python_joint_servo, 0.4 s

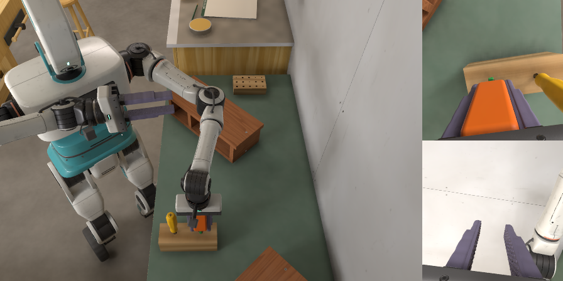R joints 134 30 -104 128 11 -30 -151, 400 142 518, 48 88 0, 0 0 -100, 40. L joints 86 17 -86 66 -95 91 11, 566 102 115, 1 0 -100, -61 -79 0, 42. Torso joints 365. Base. Camera 984 -171 1180, -49 38 -78, 62 79 -1
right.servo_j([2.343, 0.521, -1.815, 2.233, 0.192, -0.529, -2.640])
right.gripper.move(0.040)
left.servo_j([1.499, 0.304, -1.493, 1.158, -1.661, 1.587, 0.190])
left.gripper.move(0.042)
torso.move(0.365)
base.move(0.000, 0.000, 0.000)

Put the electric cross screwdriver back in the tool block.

right.servo_j([2.343, 0.522, -1.815, 2.234, 0.192, -0.530, -2.640])
left.servo_j([1.497, 0.303, -1.494, 1.160, -1.662, 1.585, 0.192])
left.gripper.move(0.064)
